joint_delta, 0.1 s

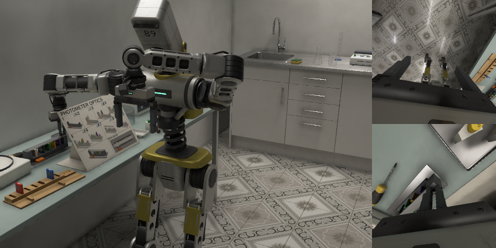R joints 83 72 119 72 85 68 161, -79 -687 891, 0 0 -100, -83 56 0, 9. L joints 124 29 -101 86 -61 98 -124, 449 126 1216, 0 0 -100, 0 -100 0, 110. Torso joints 472. Base. Camera 1479 832 1639, -84 -44 -32, -46 89 0

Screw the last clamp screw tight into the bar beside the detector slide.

R505501498500497498385510 B500500500
